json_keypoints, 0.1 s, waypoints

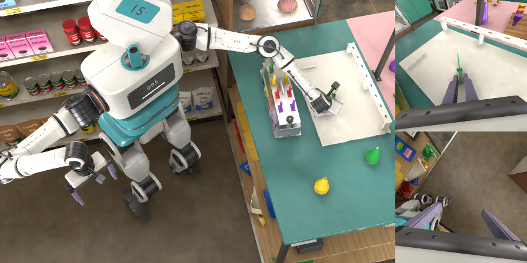R 260 -360 288, 0 0 -100, 0 -100 0, 128. L 490 658 30, -16 65 -74, 97 23 -1, 17. Base. Camera 1011 -457 1728, -41 30 -86, 66 75 -6
{"right": {"points": [260.2, -359.7, 407.5, 260.3, -285.7, 287.5, 260.2, -433.7, 287.5]}, "left": {"points": [509.1, 580.0, 118.5, 507.8, 662.6, 29.5, 471.3, 653.9, 29.8]}, "base": [0.0, 0.0, 0.000]}

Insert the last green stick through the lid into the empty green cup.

{"right": {"points": [261.0, -359.2, 407.6, 261.0, -285.2, 287.6, 261.0, -433.2, 287.6]}, "left": {"points": [510.7, 579.7, 118.7, 499.9, 660.4, 30.0, 480.5, 655.5, 30.2]}, "base": [-0.3, 0.1, 0.001]}
